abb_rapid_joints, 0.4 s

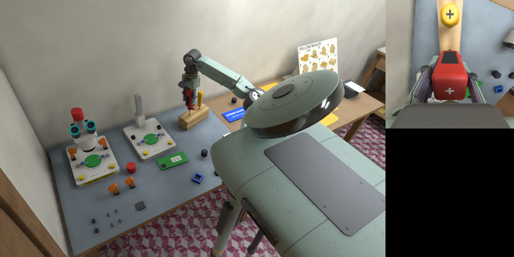R joints 52 106 -79 80 -76 103 -75, 779 -102 189, 0 -1 -100, -96 -29 0, 41. Torso joints 620. Base. Camera -162 492 1036, 60 -40 -69, -50 -86 6
MoveAbsJ [52.4,106.1,-79.0,80.4,-75.9,103.3,-75.5], vmax, fine, tool0;
g_MoveTo 41.4;
Set_torso [619.8];
Set_base [0.0,0.0,0.0];

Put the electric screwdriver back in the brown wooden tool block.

MoveAbsJ [53.1,104.5,-80.1,82.5,-77.1,101.5,-74.7], vmax, fine, tool0;
g_MoveTo 31.8;
Set_base [0.1,0.0,0.0];
